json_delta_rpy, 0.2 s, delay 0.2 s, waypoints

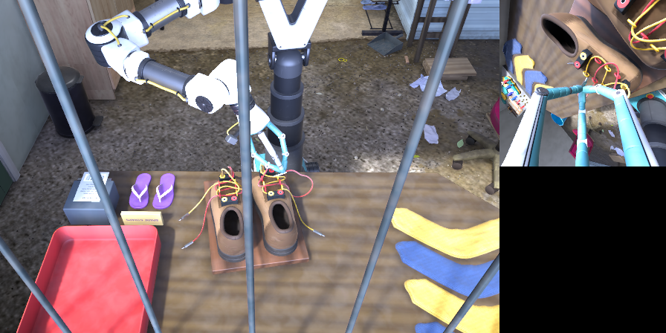R 490 -122 964, 27 43 -86, -93 -10 -34, 0, tips 0 -6 198, 2 4 199, -6 2 198. Base. Camera 1298 -305 1835, -69 8 -72, 14 99 -2

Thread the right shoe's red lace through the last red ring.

{"arm": {"position": {"x": 7.7, "y": -17.5, "z": -18.0}, "rotation": {"roll": 0.3, "pitch": -0.9, "yaw": -1.5}, "grip": 0.02, "thumb": {"thumb_x": 0.0, "thumb_y": 8.9, "thumb_z": -3.1}, "index": {"index_x": -14.3, "index_y": -10.5, "index_z": -7.1}, "middle": {"middle_x": 11.4, "middle_y": -4.8, "middle_z": -4.4}}, "base": {"forward": 0.0, "left": -0.1, "turn_left": 0.0}}
